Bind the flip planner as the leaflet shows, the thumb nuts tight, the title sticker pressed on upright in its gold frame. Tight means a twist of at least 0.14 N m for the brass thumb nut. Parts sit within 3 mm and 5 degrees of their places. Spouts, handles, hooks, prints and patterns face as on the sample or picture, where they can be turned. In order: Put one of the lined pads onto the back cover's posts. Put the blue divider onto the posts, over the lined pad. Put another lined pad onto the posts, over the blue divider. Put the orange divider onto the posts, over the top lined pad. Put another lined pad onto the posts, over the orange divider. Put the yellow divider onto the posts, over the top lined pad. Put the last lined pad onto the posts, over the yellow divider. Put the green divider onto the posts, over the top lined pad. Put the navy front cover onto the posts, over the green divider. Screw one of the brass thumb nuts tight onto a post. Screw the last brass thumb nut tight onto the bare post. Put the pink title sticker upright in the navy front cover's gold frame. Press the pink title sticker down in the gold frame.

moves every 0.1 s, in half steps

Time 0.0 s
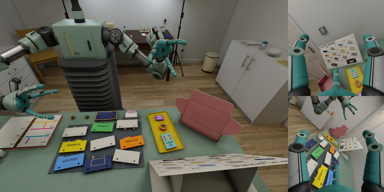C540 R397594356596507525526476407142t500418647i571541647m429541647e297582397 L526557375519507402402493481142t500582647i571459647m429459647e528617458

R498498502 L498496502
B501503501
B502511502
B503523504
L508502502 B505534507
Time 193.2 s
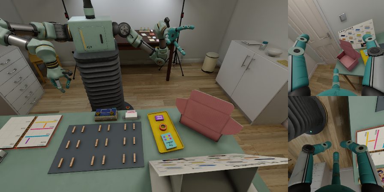C540 R376622412500600500437500422029t500478646i520511647m481512647e311535415 L551557434539507408408493461142t500580647i569460647m431460647e535617515

Lt500489500i490506500m510506500
Lt500492500i491505500m509505500
Lt500494500i490506500m510506500
Lt500495500i490506500m510506500
Lt500494500i491505500m509505500
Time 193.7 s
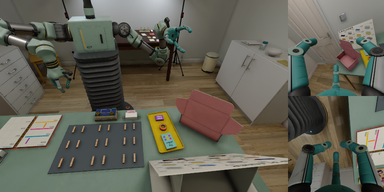C540 R376622412500600500437500422029t500478646i520511647m481512647e311535415 L551557434539507408408493461108t500565647i552470647m448470647e535617515

Lt500493500i490506500m510506500
Lt500492500i490506500m510506500
Lt500492500i490506500m510506500
Lt500492500i490506500m510506500
Lt500491500i490506500m510506500
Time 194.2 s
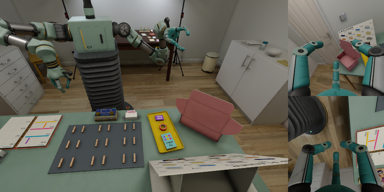C540 R376622412500600500437500422029t500478646i520511647m481512647e311535415 L551557434539507408408493461078t500553647i538478647m462478647e535617515

Lt500492500i489506500m511506500
Lt500489500i489506500m511506500
Lt500488500i489506500m511506500
Lt500488500i493504500m507504500
Lt500487499i495503499m505503499
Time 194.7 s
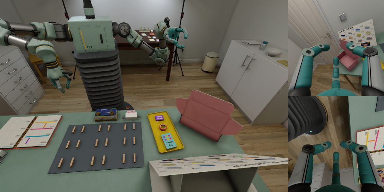C540 R376622412500600500437500422029t500478646i520511647m481512647e311535415 L551557434539507408408493461044t500537647i523487647m477487647e535617515

Lt500487499i496502499m504502499
Lt500496499i494503498m506503498
Lt500489495i481511491m519511491
Lt500497500i500501500m500501500
Lt500488496i489506494m511506494
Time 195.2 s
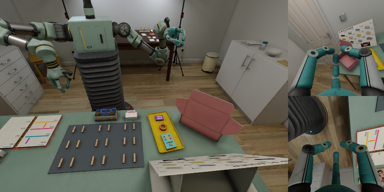C540 R376622412500600500437500422029t500478646i520511647m481512647e311535415 L551557434539507408408493461014t500521644i510494642m490494642e535617515

Lt500503503i509495505m491495505
Lt500499500i499500500m501500500
R502498500498492498500 L498504498502502498500t500504503i509495504m491495504
R510498496498480496500 L496514490508504492500
R522498490494458492500 L494534476518508484500
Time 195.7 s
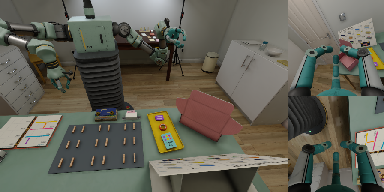C540 R376622412501600499441500419029t500478646i520511647m481512647e311536415 L550559433538508408408495461024t500522646i517490646m483490646e535618515

R534498482492436488500 L490552462528514474500
R544496478486420486500 L488572450534520468500
R548496476484412486500 L486586440540526460500e492510498
R550492476480408488500 L482592436540530458500
R550490476476406488500 L476594438540534456500
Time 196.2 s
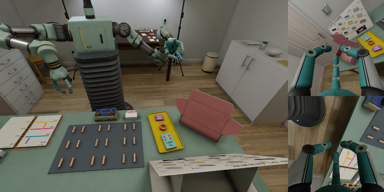C540 R387622407512599493497494400029t500478646i520511647m481512647e312542413 L548576421527524407406527480028t500522647i519489646m481489646e534619515

R550486476474406490500 L468592444536538456500
R550484478470406490500 L458592450534542456500e500502494
R548480480468408492500 L450588454530546456500e498504490
R548480482466408494500 L444586456526548458500e498504486
R546480480462410496500 L440582462524550458500e498500486
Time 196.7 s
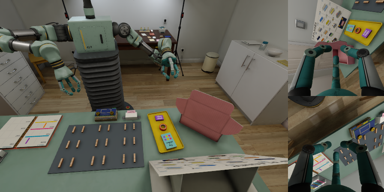C540 R399618401527595485563471428029t500478646i520511647m481512647e314548410 L538598409508542410421559520028t500522647i519489646m481489646e533620514

R546484482460410496500 L436578466520552460500e498500482
R546486484458412498500 L432570472516554460500e498502480
R546492486456414500500 L428566476512556462500e498504478
R544494484452416502500 L426562480508558464500e494506476
R544498484450416502500 L426558480504558466500e492508474
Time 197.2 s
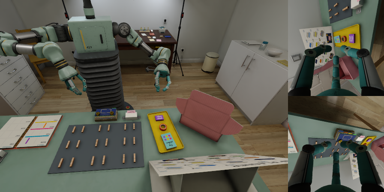C540 R410616396541589478590458496029t500478646i520511647m481512647e316554408 L522616402486554417459573554028t500522647i519489646m481489646e533620511

R542502486446418504500 L426554484500560466500e488512472
R544508486444420504500 L424552486496560468500e484514470
R542512488442422506500 L424548490492562470500e482516470
R542518488440422506500 L424544492488562472500e480518470
R540522488440426508500 L426540494486560474500e478520470
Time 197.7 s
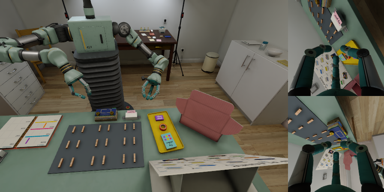C540 R421618392553579471571476566029t500477646i520511647m481512647e320562406 L504628399462558428507580560028t500522647i519489646m481489646e529624505

R538524488440430510500 L428534496484556476500e476520470
R532522490446442508500 L438526498484548482500
R522518494458456506500 L454520502486536486500
R512512500472472504500 L472510502490522492500
R506504502
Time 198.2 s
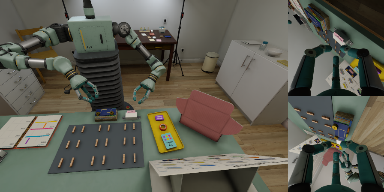C540 R428623390562571467537510592029t500477646i520511647m481512647e322569405 L491635398447556437536583543028t500522647i519489646m481489646e525627501

L494498502498504500500
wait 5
L498496502
hold
hold
Rt500503501m500499501 L498496502
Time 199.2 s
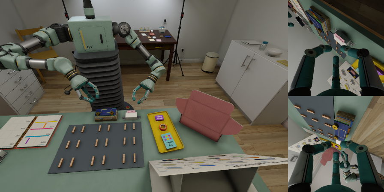C540 R428623390562571467536512593029t500477646i520511647m481512647e322569405 L491635398445556437537583542028t500522647i519489646m481489646e525627501

Rt500516501i497500503m500499504
Rt500536496i495501507m503497506
Rt500546487i494501507m504497507
Rt500539482m505497505
Rt500522487i495500501
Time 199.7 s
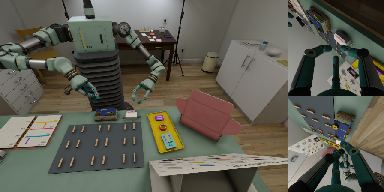C540 R428623390562571467536512593028t500524637i516513655m482510655e322569405 L490634398445556437537583542028t500522647i519489646m481489646e525627501

Rt500509493m503498500
Rt500501499i498499500
Rt500497502i492493491m505498492
Rt500482511i498495476m504498477
Rt500475513i505498460m500501460
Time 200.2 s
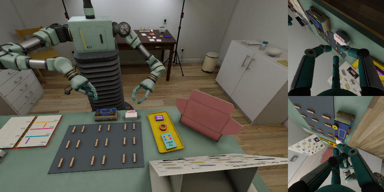C540 R428623390562571467536512593014t500527635i505506645m491504647e322569405 L490634398445556437537583542028t500522647i519489646m481489646e525627501

Rt500474512i510503466m492505462
Rt500479510
Rt500487506i502503488m499503490
Rt500495502i502502495m498502496
Rm499501498
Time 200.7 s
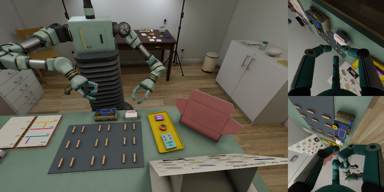C540 R428623390562571467536512593010t500502646i516509610m484509610e322569405 L490634398445556437537583542028t500522647i519489646m481489646e525627501

L496506502
L492520502
L486538500
L482548498
L480548494e464530496
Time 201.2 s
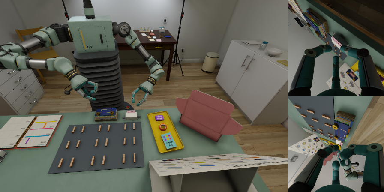C540 R428623390562571467536512593010t500500647i516510609m483510608e322569405 L489641398445556438537583542028t500522647i519489646m481489646e522630502

L482540488e466526488
L484526482500498498500e472518478
L486512476
L488502474
L490498476
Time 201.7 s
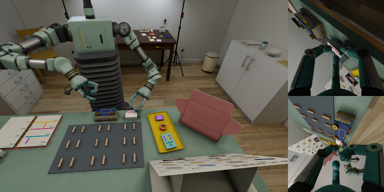C540 R428623390562571467536512593010t500500647i516510609m483510608e322569405 L485647394446556437537583542028t500522647i519489646m481489646e516634498

L494498482
hold
L498496498
hold
hold
Lt500495500i496502500m504502500
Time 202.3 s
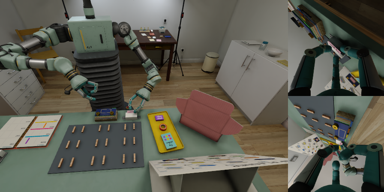C540 R428623390562571467536512593010t500500647i516510609m483510608e322569405 L485647391446556437537583542027t500522647i519489646m481489646e515634496

hold
L500498502t500495500i496502500m504502500
Lt500495500i496502500m504502500
Lt500495500i496502500m504502500
Lt500494500i496502500m504502500
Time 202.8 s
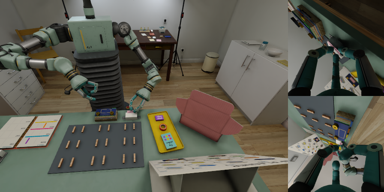C540 R428623390562571467536512593010t500500647i516510609m483510608e322569405 L485647391446556437537583542014t500515647i513492647m487492647e516634496

Lt500498499i496503500m504503500
Lt500500499i496503500m504503500
Li496503500m504503500
Li496502500m504502500
Li495502500m501500500
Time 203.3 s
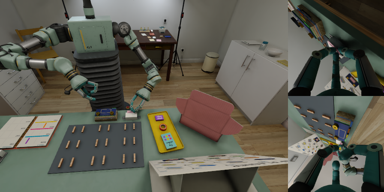C540 R428623390562571467536512593010t500500647i516510609m483510608e322569405 L485647391446556437537583542005t500515647i507496647m492495647e516634496

L498498502t500498499i499501499m502501499
Lt500495498i495503496m506504496
Lt500491496i491505493m511506493
Lt500490495i489506493m512508492
hold
hold
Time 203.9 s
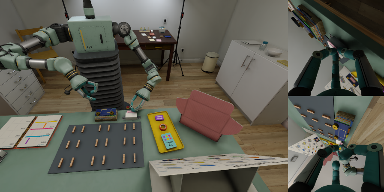C540 R428623390562571467536512593010t500500647i516510609m483510608e322569405 L485647391446556437537583542001t500512646i505498645m494495646e515634496

Lt500492496
hold
hold
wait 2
L498492502
L496482502
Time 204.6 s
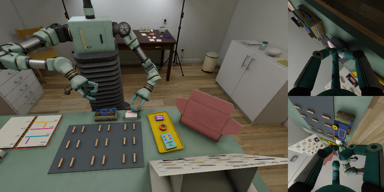C540 R428623390562571467536512593010t500500647i516510609m483510608e322569405 L484647391446556437537583542000t500512645i505499645m494495646e515634496

L496474500
L494466500
L492458500
L490458502
L484450500e510486478
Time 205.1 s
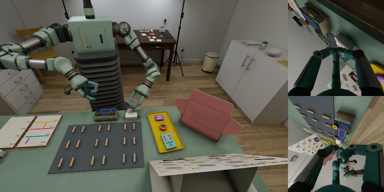C540 R428623390562571467536512593010t500500647i516510609m483510608e322569405 L483639391446556437537583542000t500511645i505500644m494497645e518632494

L476446500500502498500e506486474
L456452500496504492500
L436466498494506486500
R498498502 L416482498492506482500
L406494496492506480500e456518458
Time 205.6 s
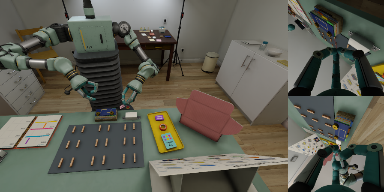C540 R428623390562571467536512593010t500500647i516510609m483510608e322569405 L471632390449559437545581538000t500511645i505500644m494497645e517630488

L400500494490508478500e446522454
L398502494490508476500e440520450
L400500494492508474500e438516450
L406500496492508476500e438514450
L424498496494506480500e446510458
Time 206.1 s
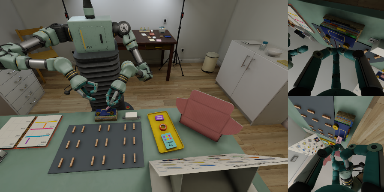C540 R428623390562571467536512593010t500500647i516510609m483510608e322569405 L448632388457563435562573529000t500511645i505500644m494497645e504635478

L444500498496506486500
L470496500
hold
hold
hold
hold
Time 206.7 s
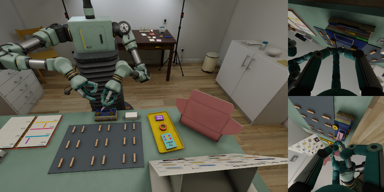C540 R428623390562571467536512593010t500500647i516510609m483510608e322569405 L443632388458564436566570527000t500511645i505500644m494497645e499636474

L500498502
L502500502
hold
hold
hold
L500506502498502504500
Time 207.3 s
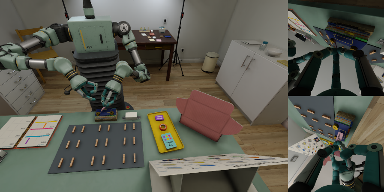C540 R428623390562571467536512593010t500500647i516510609m483510608e322569405 L443633388458564436566570527000t500511645i505500644m494497645e499636474

L500514502496502506500
L504518504496502506500
L506516504498502504500
L508514504
L508512502
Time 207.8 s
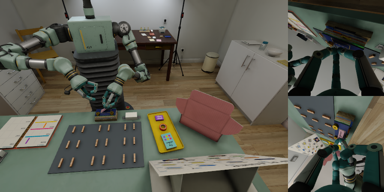C540 R428623390562571467536512593010t500500647i516510609m483510608e322569405 L444637388455561435563573525000t500511645i505500644m494497645e499638478

L508510502
L506510502
L504506502
L502502502
hold
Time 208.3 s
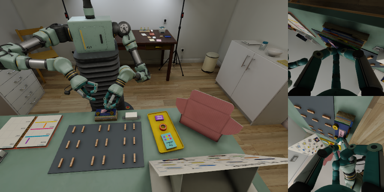C540 R428623390562571467536512593010t500500647i516510609m483510608e322569405 L445639388455561435563573525000t500511645i505500644m494497645e500638480

hold
hold
R510512500 L500498502498504500500
R518528496 L500498502496506500500
R530544494 L500498502
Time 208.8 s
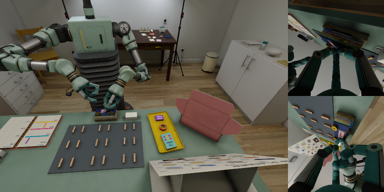C540 R430626389563571467536512593010t500500647i516510609m483510608e324571405 L445639388453561436564573523000t500511645i505500644m494497645e500638480

R534552492
R534554492
R528550494
R520542498
R512534500
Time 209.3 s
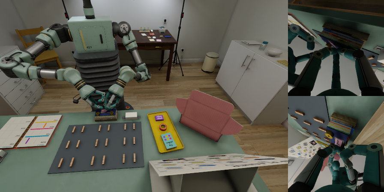C540 R437638387562571467535512593010t500500647i516510609m483510608e331580404 L445639388453560436564573522000t500511645i505500644m494497645e501638481

R506524502
R500518502
R500514502
R498512502
R498510502
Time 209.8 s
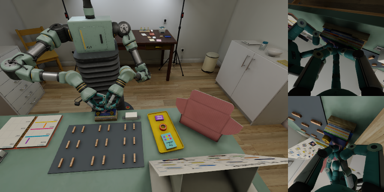C540 R437641387563570466536512593010t500501646i516510609m483510608e332584405 L445639388453560436564574522000t500511645i505500644m494497645e500638481

hold
Rt500498501
hold
hold
Rt500497501 L498494500t500496498i495501497m506503497
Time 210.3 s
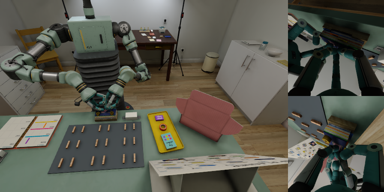C540 R437642387563570466536512593011t500501646i516510609m483510608e332584405 L445639388453560436564574522000t500511645i505500644m494497645e500638481

L496492500t500499500i499500500m501500500
Rt500497502 L494490500t500502500i501499500m499499500
L494490500t500503500i502499500m497499500
Rt500497502 L494490498t500504500i503498500m497499500
L496492498t500503500i503498500m497498500
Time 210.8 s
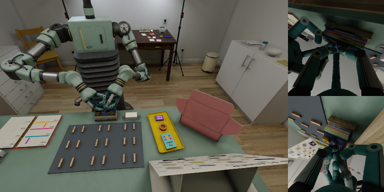C540 R437642387563570466536512593010t500501646i516510609m483509608e332584405 L444638388453560436564574522006t500516646i508499645m491496646e500638479

Lt500503500i503498500
R498508504500500502500 L498496500
Rt500497502 Lt500501499i502497500
hold
Rt500496503 Li501497501
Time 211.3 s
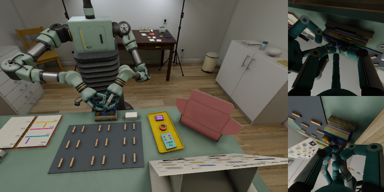C540 R437642387563570466535513593010t500501646i516510609m483509608e332585405 L444637388453560435564573522011t500518645i510498644m489494646e500638479

L500496502
L506496502t500499500
Rm500501501 L512496504i500497501
R500508502 L518496504t500498500
L522496504t500497499
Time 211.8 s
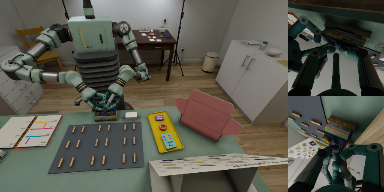C540 R437641387563570466535512593010t500501647i516510609m483510609e332585405 L445637388453560436564574522013t500519646i511496645m489494646e501637479

Rt500495502 L528494504i499499500e512496508
Rm501500500 L534492506t500496499i498500500
L550488506t500497499
L564482504t500498500i498500499
Rt500497502 L580472498t500500501i503498500m497498500
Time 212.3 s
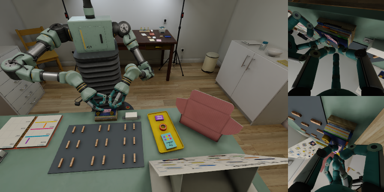C540 R437641387563570466535513593010t500499647i516510609m484510609e332585405 L456635389453560435564574522009t500515645i510496645m489494646e507635482

L588464492t500501501i504497501
L592458486m497498501e556458500
L590458486i503498501e548460498
R496500502t500497502 L574464488
R498490502 L554472492t500501500m499499500
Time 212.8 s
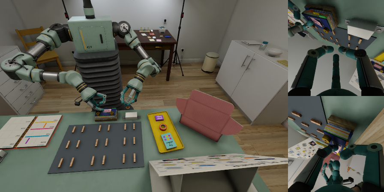C540 R437641387563570466535513593010t500499647i516510609m484510609e332584405 L475627386453560436564574522016t500516646i514492646m486492647e520626483

R500480502t500498501 L528484496i500499500
R508472504 Li500499500
R518470506t500502499 L500496502
R526476506
R522484504t500502499
